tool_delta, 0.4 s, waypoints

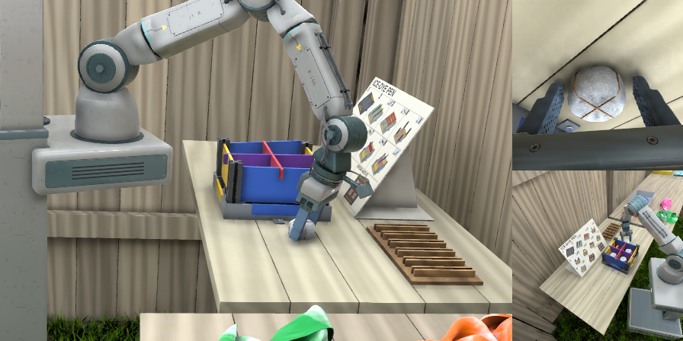R 142 525 1413, -26 96 13, -46 0 -89, 70. Base. Camera 544, 2 28 96, 100 -8 0

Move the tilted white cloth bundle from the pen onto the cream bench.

R473494419501501505457 B500500500
